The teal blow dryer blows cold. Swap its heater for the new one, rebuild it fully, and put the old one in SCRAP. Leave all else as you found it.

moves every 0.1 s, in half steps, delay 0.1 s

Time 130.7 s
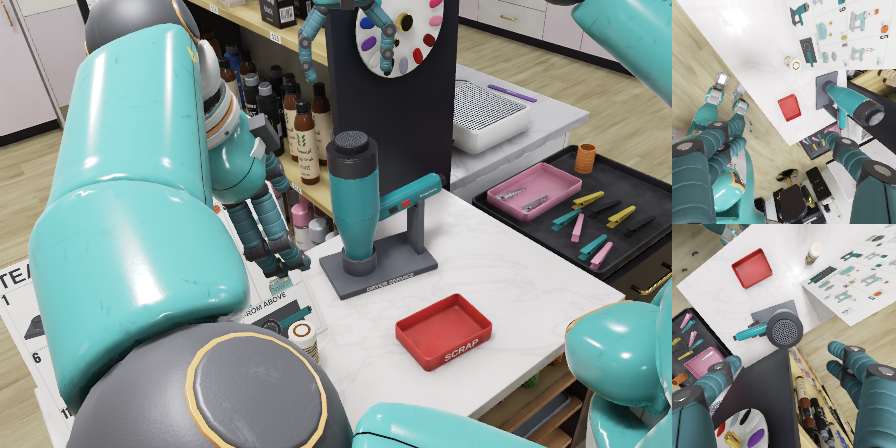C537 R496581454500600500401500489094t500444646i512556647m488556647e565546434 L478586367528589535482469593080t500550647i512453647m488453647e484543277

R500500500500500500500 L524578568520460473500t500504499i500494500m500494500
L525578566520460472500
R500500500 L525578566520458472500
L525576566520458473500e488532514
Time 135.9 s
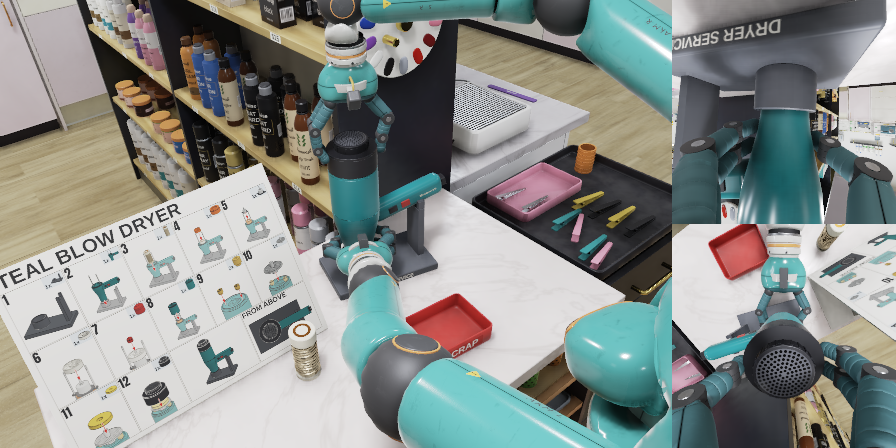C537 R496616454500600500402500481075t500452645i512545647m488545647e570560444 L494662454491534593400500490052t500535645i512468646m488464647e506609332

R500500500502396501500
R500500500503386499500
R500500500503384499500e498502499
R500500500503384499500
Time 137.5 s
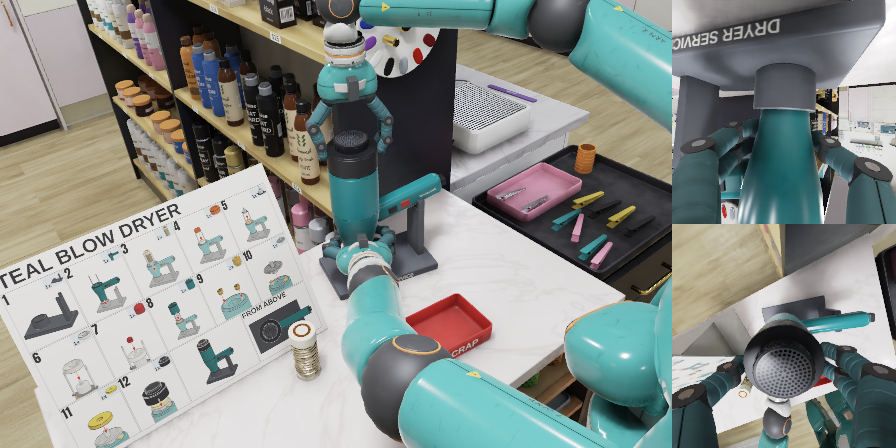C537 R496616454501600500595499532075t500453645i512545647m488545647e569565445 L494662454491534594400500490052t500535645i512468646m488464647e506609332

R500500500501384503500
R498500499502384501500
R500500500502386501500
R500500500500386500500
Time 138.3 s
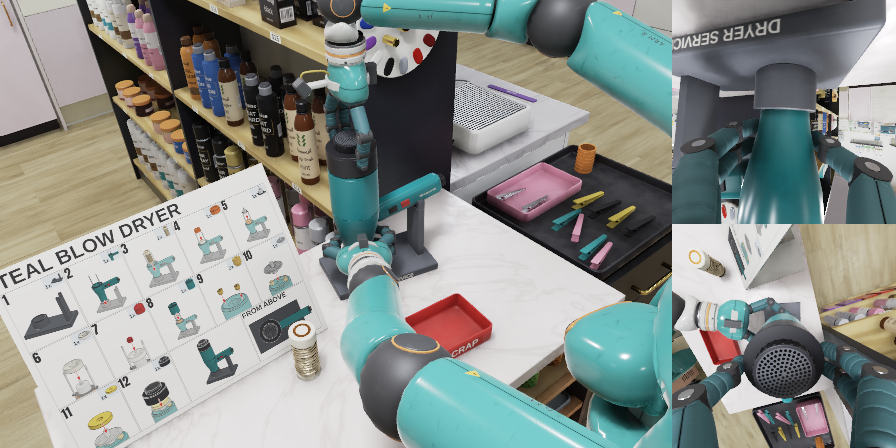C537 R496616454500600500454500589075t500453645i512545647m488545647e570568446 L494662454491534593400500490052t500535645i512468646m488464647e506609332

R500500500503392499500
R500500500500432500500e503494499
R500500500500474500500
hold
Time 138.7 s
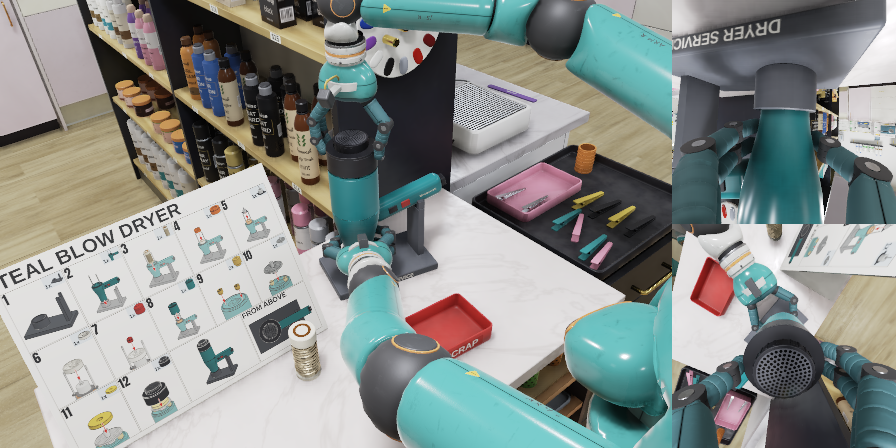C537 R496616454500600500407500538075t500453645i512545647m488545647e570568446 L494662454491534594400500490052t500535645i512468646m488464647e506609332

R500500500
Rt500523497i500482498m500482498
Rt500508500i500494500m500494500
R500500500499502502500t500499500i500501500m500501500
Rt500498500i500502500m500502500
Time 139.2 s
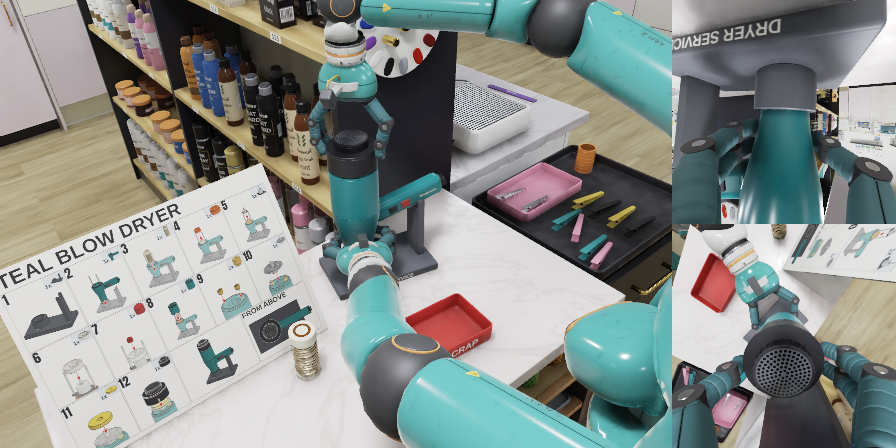C537 R496616454500600500407500535076t500452645i512546647m488545647e570568446 L494662454491534594400500490052t500535645i512468646m488464647e506609332

R500500500500510500500t500497500i500503500m500503500
R500500500500548500500t500497500i500504500m500504500
R500500500500590500500t500497500i500504500m500505500
R500498500497608501500
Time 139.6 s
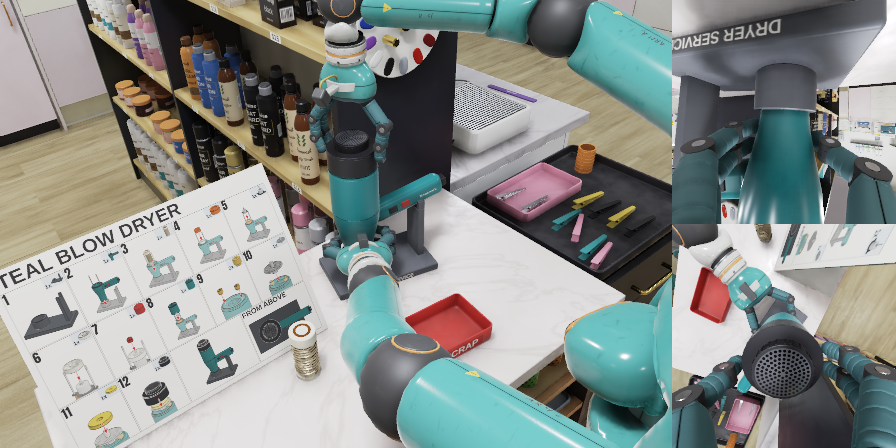C537 R496616454500600500413500550083t500448645i512549647m488548647e570568446 L494662454491534594400500490052t500535645i512468646m488464647e506609332

R500500500497612501500m500502500
R502500501498614499500t500501500
R500500500498614499500
R500500500499612502500
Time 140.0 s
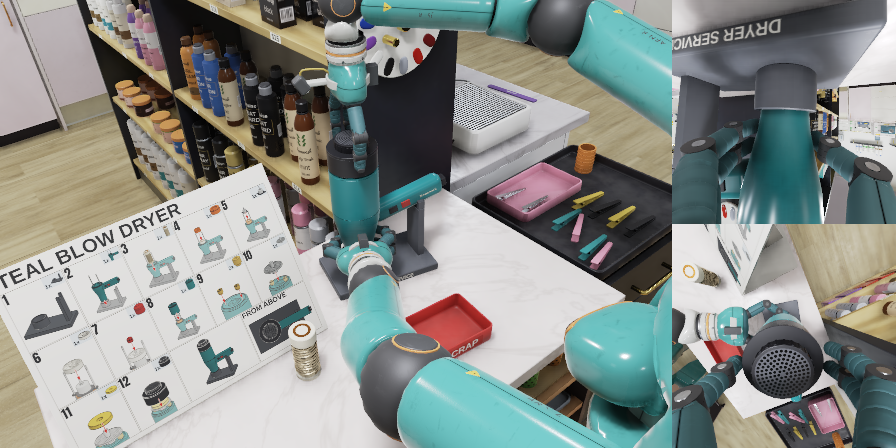C537 R496616454500600500488500599087t500447645i512551647m488552647e570567446 L494662454491534594400500490052t500535645i512468646m488464647e506609332

R501500498499612502500
R501500498497612501500
R500500500497612501500e499490497
R500500500498614499500
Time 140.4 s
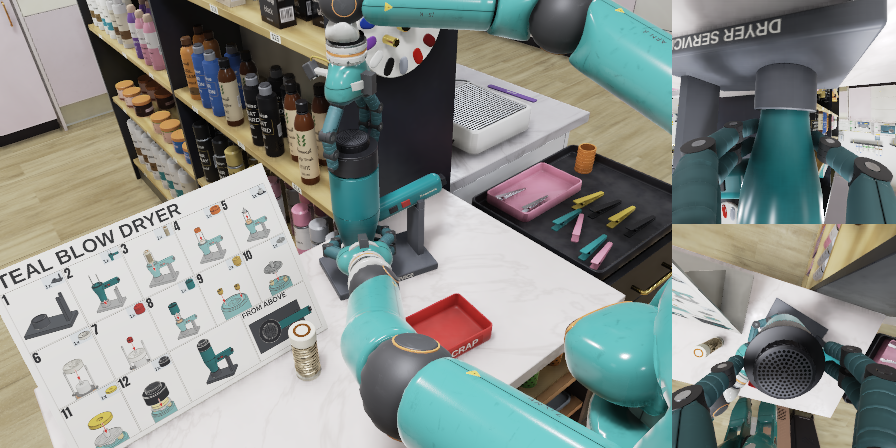C537 R496616454499600500566500576086t500448645i512551647m488552647e570567446 L494662454491534594400500490052t500535645i512468646m488464647e506609332

R500498500498614499500
R500502500498612499500
R500500500497612501500
R501500498497612501500
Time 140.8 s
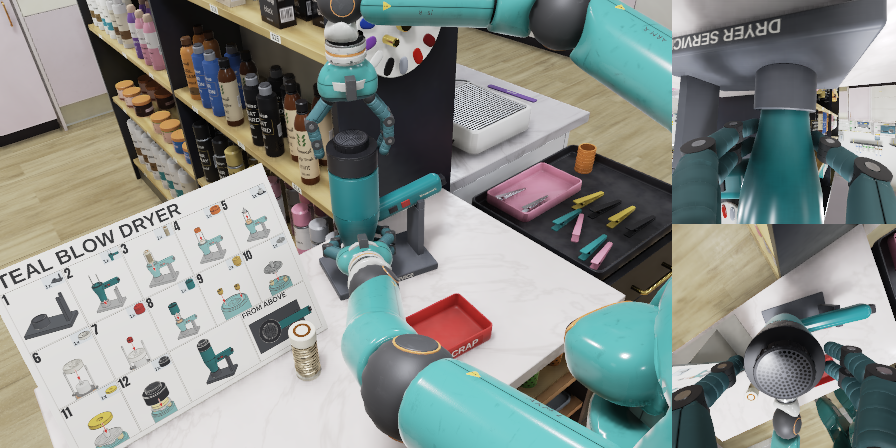C537 R496616454500600500600500501086t500448645i512551647m488552647e570565445 L494662454491534594400500490052t500535645i512468646m488464647e507609332

R500500500500612500500
R500500500500614500500e499488497
R498498499497614501500
R501498498497612501500
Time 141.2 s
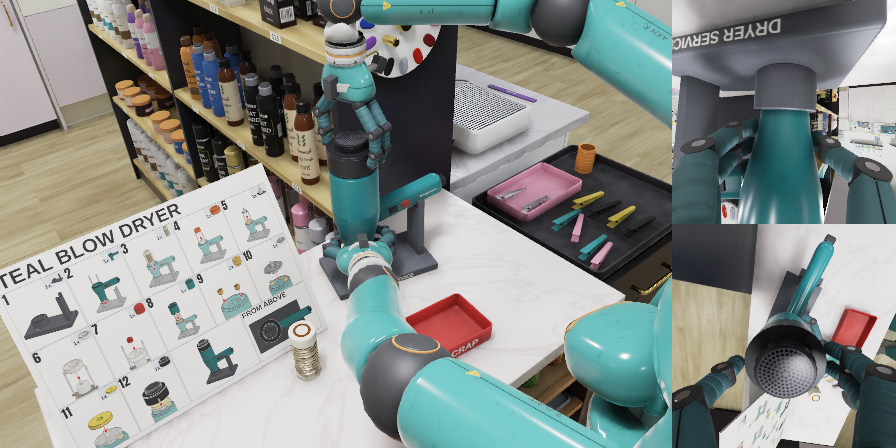C537 R496616454500600501567500426086t500448645i512551647m488552647e570564445 L494662454491534594400500490052t500535645i512468646m488464647e506609332

R500500500498612499500
R500500500498614499500
R500500500497614501500
R501500498499612502500
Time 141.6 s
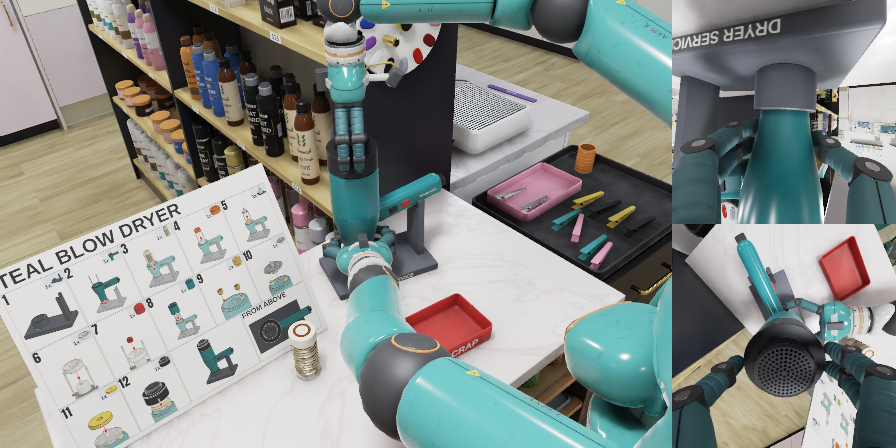C537 R495616454500600500490500401086t500448645i512551647m488552647e570562445 L494662454491534594400500490052t500535645i512468646m488464647e506609332

R503500499498604499500
R500500500498566499500e500490496
R500500500500524500500
hold
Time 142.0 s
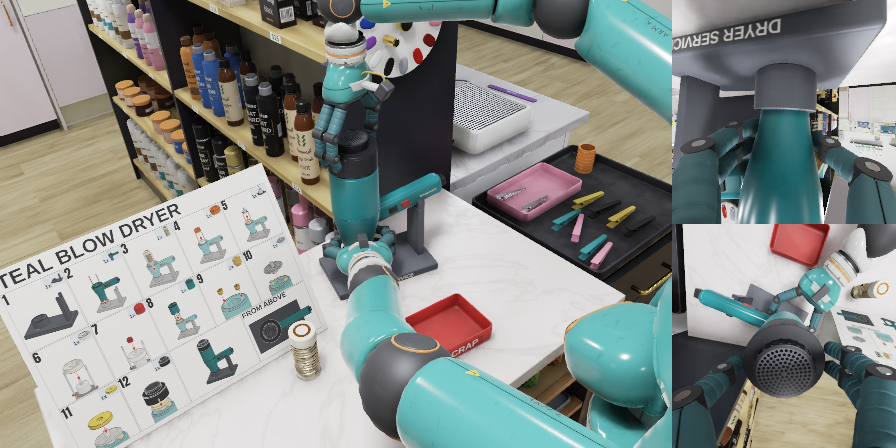C537 R496616454500600500435500424086t500448645i512551647m488552647e570561444 L494662454491534594400500490052t500535645i512468646m488464647e506609332

R500500500500500500500
hold
Rt500504500i500496500m500497500
Rt500512500i500489500m500489500
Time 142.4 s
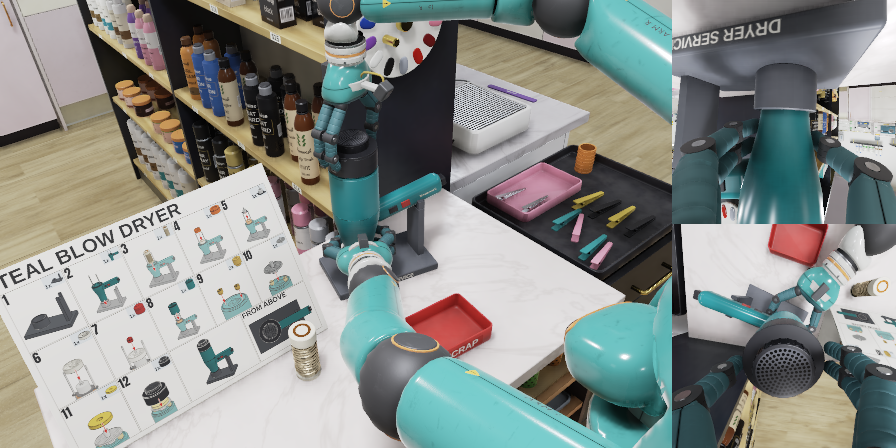C537 R496616454500600500435500424086t500448645i512551647m488552647e570560444 L494662454491534594400500490052t500535645i512468646m488464647e506609332

R500500500500498500500i500489500m500489500
Rt500497500i500501500m500489500
R500500500500490500500t500507500i500493500m500495500
R501500498500452500500t500520498i500485499m500488499
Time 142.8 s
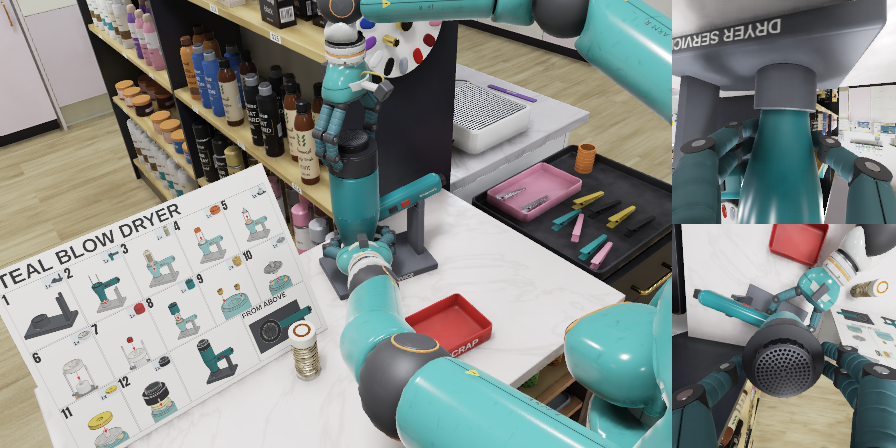C537 R496616454500600500435500424078t500451645i512547647m488545647e570561444 L494662454491534594400500490052t500535645i512468646m488464647e506609332

R502500501502412501500t500531496i500478498m500482498
R502500501502394501500m500481498
R500498500503390499500t500530495i500475497m500477497
R500498500503388499500
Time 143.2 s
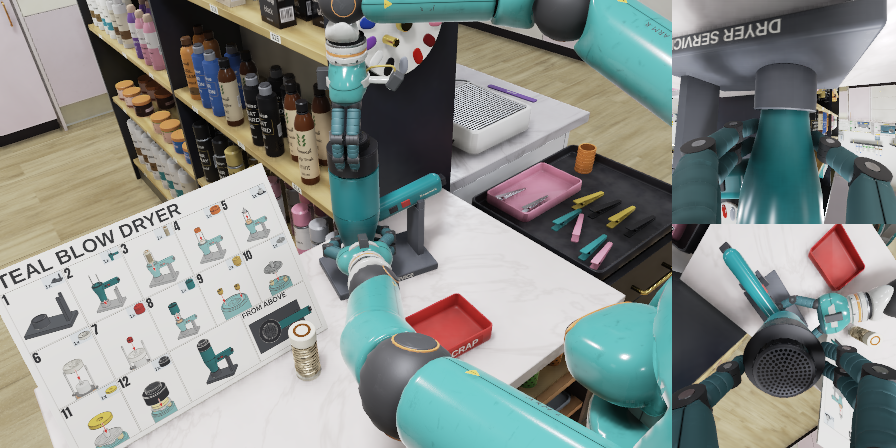C537 R496616454500600500494500400075t500453645i512546647m488545647e571562445 L494662454491534594400500490052t500535645i512468646m488464647e506609332

R500500500503388499500
R500498500502388501500
R500498500502388501500
R500500500504388502500
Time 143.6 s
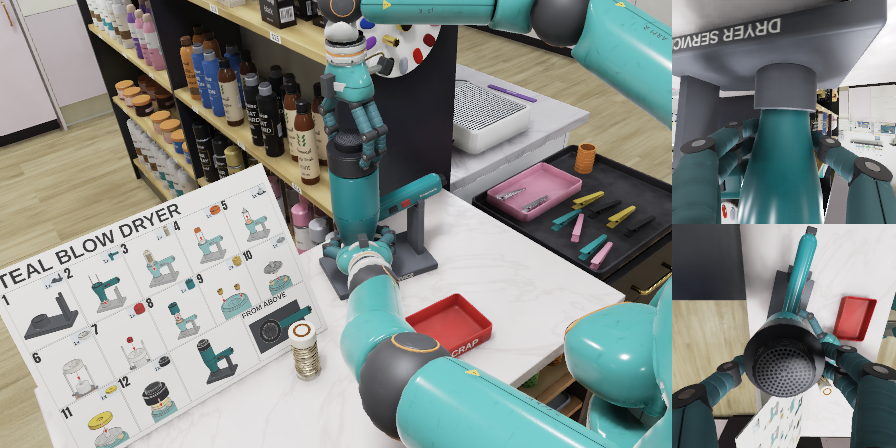C537 R496616454500600499570499429075t500453645i512546647m488545647e570564445 L494662454491534594400500490052t500535645i512468646m488464647e506609332

R500500500504388502500
R500498500504388502500e500498500
R499500502504388502500
R497500501502388501500
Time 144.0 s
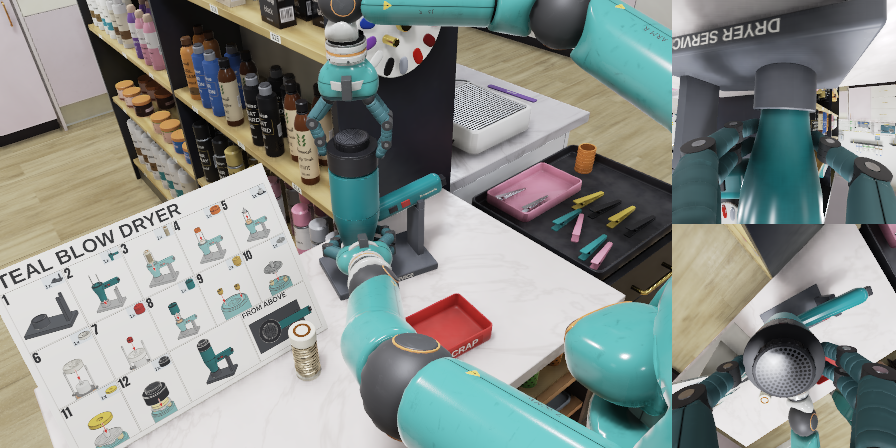C537 R496616454500600500600500504075t500453645i512546647m488545647e570565445 L494662454491534593400500490052t500535645i512468646m488464647e506609332

R498500499502388501500
R500500500502388501500
R502500501502388501500
R500498500502390501500
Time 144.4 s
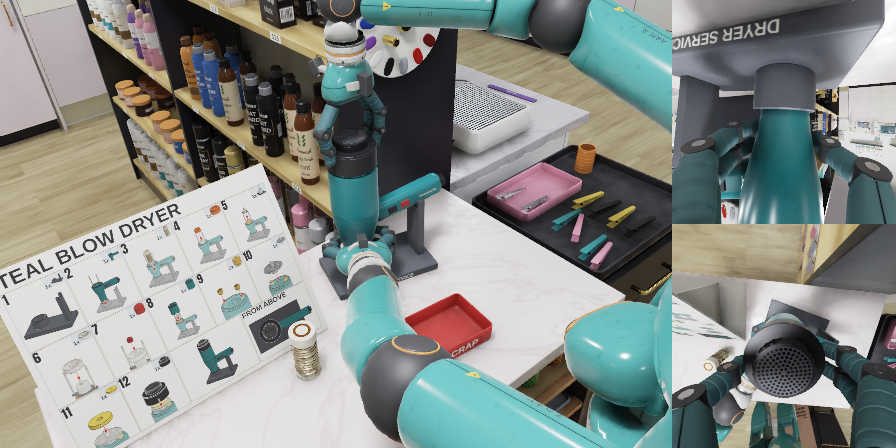C537 R496616454500600500564500577075t500453645i512546647m488545647e570566445 L494662454491534593400500490052t500535645i512468646m488464647e506609332

R500498500502390501500
R500500500502388501500
R500500500502388501500
R500498500503388499500
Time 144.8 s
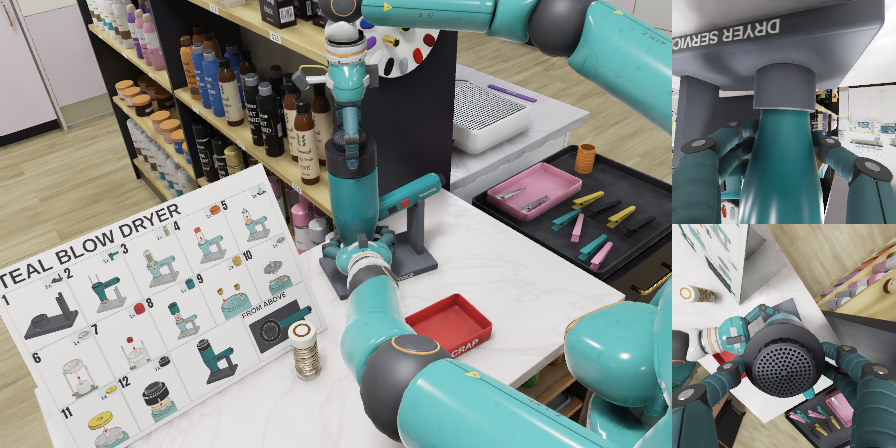C537 R496616454500600500487500599075t500453645i512546647m488545647e570567446 L494662454491534593400500490052t500535645i512468646m488464647e506609332

R500498500503388499500e498496499
R501500498502388501500
R500498500502396501500 Lm500525493
R500496500500434500500
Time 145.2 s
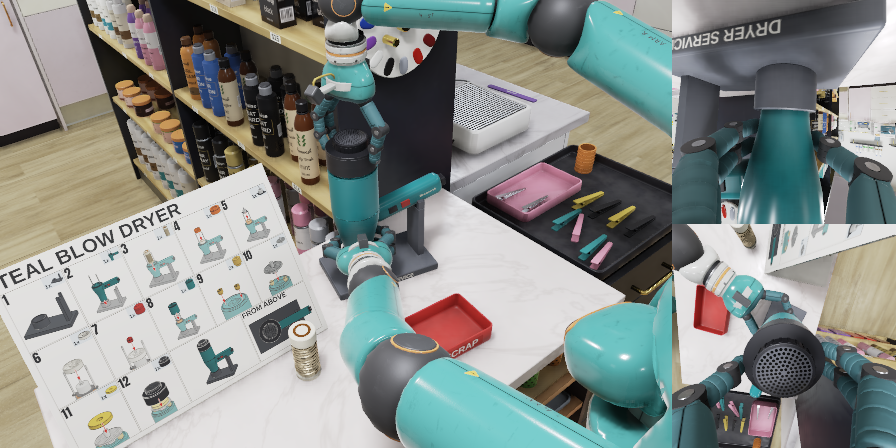C537 R496616454500600500418500557075t500453645i512546647m488545647e570568446 L494662454491534594400500490052t500535645i512468646m488464647e506609332

R500496500500476500500
R500496500
R500494500
hold
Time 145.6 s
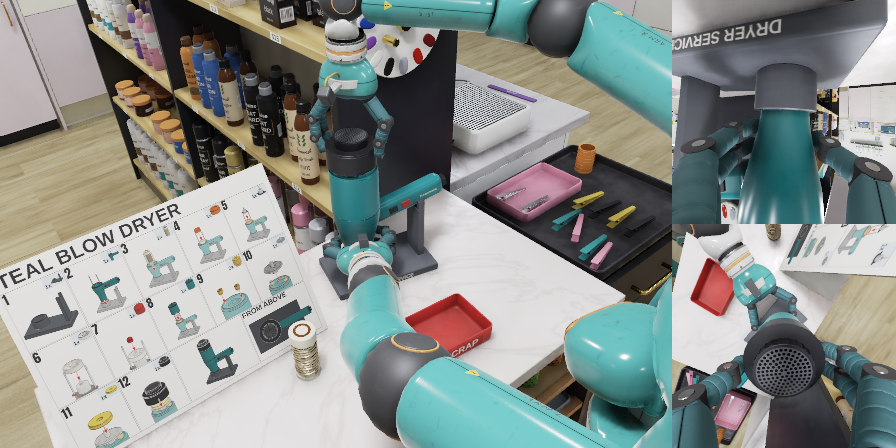C537 R496615454500600500409500540075t500453645i512546647m488545647e570568446 L494662454491534593400500490051t500535645i512468646m488465647e506609332

hold
hold
R501490498 Lt500486497i500510498m500513498
R501476498 Lt500501500i500501500m500501500
R500454500 Lt500501500i500499500m500499500
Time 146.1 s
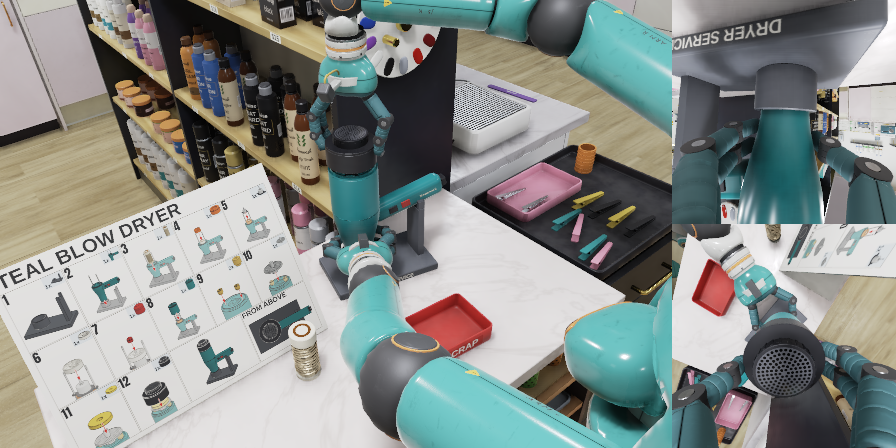C537 R496613454500600500409500541075t500453645i512546647m488545647e570567446 L494662454491534594400500490052t500535645i512468646m488464647e506609332

R507440499 Lt500502500i500497500m500497500
R533440492500506500500 Lt500503500i500496500m500496500
R567454484500510500500 Lt500507500i500490500m500492500
R593478480500510500500 Lt500508500i500490500m500491500
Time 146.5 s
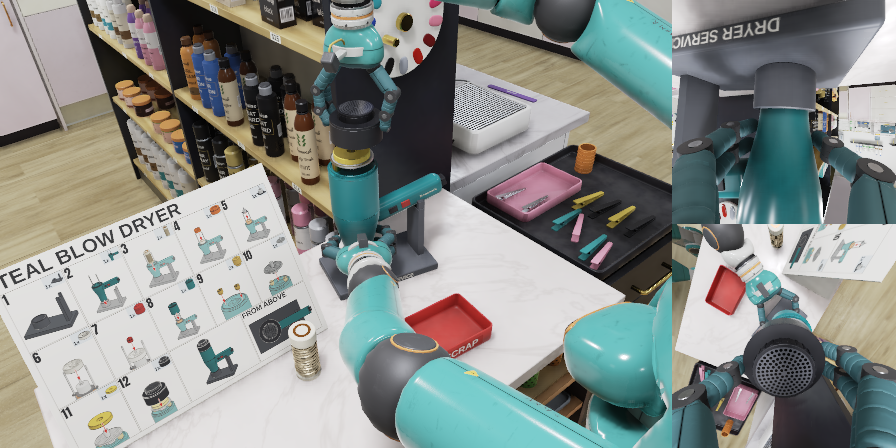C537 R500601453500600500410499543075t500453645i512546647m488545647e571563445 L494662454491534594400500490060t500539645i512464646m488460647e506609332

R602504479500510500500 Lm500495500
R600528478499512497500 Lm500499500
R591546479499512497500e596504518 Li500499500
R584562480498512499500
